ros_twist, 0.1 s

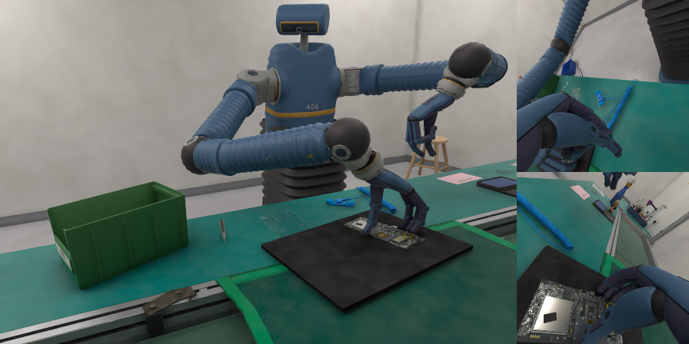R 856 -226 25, 0 2 -100, 20 98 2, 84, tips 15 -7 141, 23 91 142, 6 93 142, -10 92 137. L 741 0 150, 7 12 -99, 50 86 14, 0, tips 17 -30 144, 15 -56 142, 6 -32 79, -9 -32 71. Camera 1384 -705 358, -91 32 -28, 34 94 -5

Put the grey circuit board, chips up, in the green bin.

right_twist: {linear: {x: -0.032, y: -0.035, z: 0.001}, angular: {x: 0.01, y: -0.01, z: -0.70}}
right_gripper: {position: 0.087}
right_thumb: {thumb_x: 0.000, thumb_y: 0.000, thumb_z: 0.000}
right_index: {index_x: 0.000, index_y: 0.000, index_z: 0.000}
right_middle: {middle_x: 0.000, middle_y: 0.000, middle_z: 0.000}
right_ring: {ring_x: 0.000, ring_y: 0.000, ring_z: 0.000}
left_twist: {linear: {x: 0.000, y: -0.001, z: 0.000}, angular: {x: 0.00, y: 0.00, z: 0.00}}
left_gripper: {position: 0.002}
left_thumb: {thumb_x: 0.000, thumb_y: 0.000, thumb_z: 0.000}
left_index: {index_x: 0.000, index_y: 0.000, index_z: 0.000}
left_middle: {middle_x: 0.000, middle_y: 0.000, middle_z: 0.000}
left_ring: {ring_x: 0.000, ring_y: 0.000, ring_z: 0.000}
